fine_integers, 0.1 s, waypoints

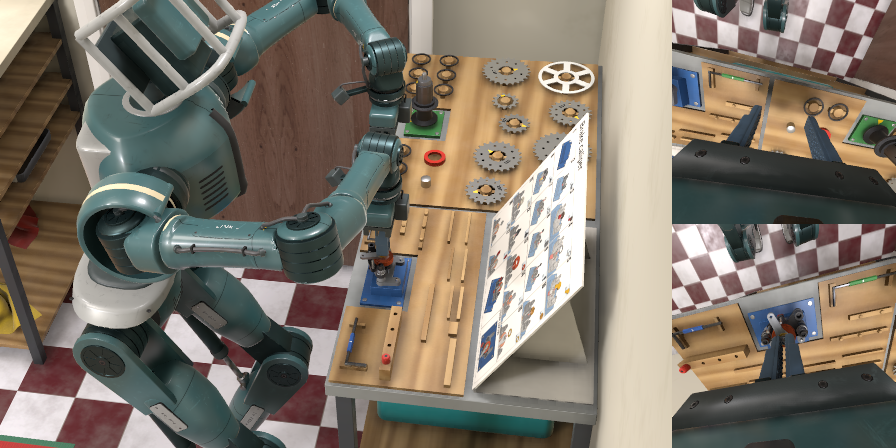R 401 -6 89, 0 0 -100, 1 100 0, 6. L 376 232 112, 0 -1 -100, 1 100 -1, 61. Base. Camera 630 -1411 1428, -16 73 -67, 98 17 -5
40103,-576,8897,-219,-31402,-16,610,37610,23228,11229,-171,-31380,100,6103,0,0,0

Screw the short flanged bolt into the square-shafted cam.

40089,-557,8714,-13988,-28120,-44,0,37654,23206,11198,-169,-31377,101,6103,-13,-9,0
